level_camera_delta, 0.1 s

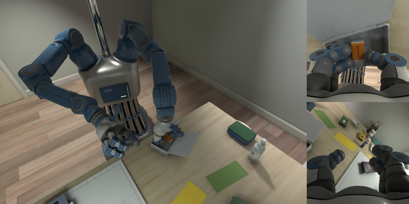R -110 449 306, 75 26 -61, -41 -55 -73, 50, tips 0 -37 116, 15 36 118, -15 35 118. L 18 569 423, 2 100 2, -75 3 -66, 21, tips 0 23 108, 15 -20 110, -15 -20 110. Camera 608, -4 67 74, 100 6 0

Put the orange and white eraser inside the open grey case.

R500500500500500500501t500500500i500500500m500500500 L500475506496500499514t500509500i500491500m500490500
